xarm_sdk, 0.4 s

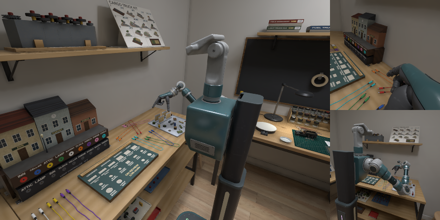R 473 -262 213, -6 50 -86, 85 48 22, 72, tips 15 -12 123, 15 105 124, 6 44 74, -10 40 66, -22 39 60. Base. Camera -118 651 680, 48 -78 -40, -85 -53 2
arm.set_servo_cartesian([473.0, -261.8, 213.0, 165.7, -27.1, 126.2])
arm.set_gripper_position(635)
arm.move_thumb(15.1, -12.3, 123.0)
arm.move_index(15.4, 105.3, 123.8)
arm.move_middle(5.9, 43.6, 74.1)
arm.move_ring(-10.1, 39.8, 66.4)
arm.move_little(-21.5, 39.1, 59.9)
base.move(0.0, 0.0, 0.0)

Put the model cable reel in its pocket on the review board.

arm.set_servo_cartesian([439.7, -318.7, 174.1, 170.7, -16.1, 123.0])
arm.set_gripper_position(632)
arm.move_thumb(14.9, -12.0, 123.1)
arm.move_index(15.8, 105.6, 124.2)
arm.move_middle(5.9, 43.6, 74.0)
arm.move_ring(-10.4, 40.2, 67.2)
arm.move_little(-21.3, 39.3, 59.9)
base.move(-0.1, 0.0, 0.0)
